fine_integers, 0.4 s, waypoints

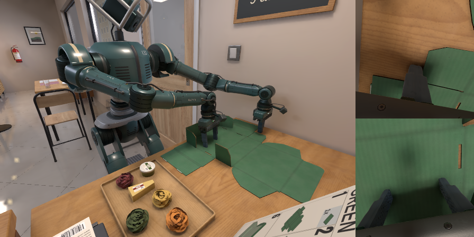R 424 182 816, 15 1 -99, 3 -100 0, 80. L 559 450 815, 0 4 -100, -9 -99 -4, 0. Base. Camera 797 -419 1235, -64 65 -40, 72 69 -2
42397,18190,81598,-31288,-507,-2284,7950,55893,44979,81534,-30940,1392,-17,0,0,0,0

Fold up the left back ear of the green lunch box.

42465,18124,80423,-31205,-501,-2249,7949,55964,43897,81044,-30941,1398,7,0,3,-2,-1
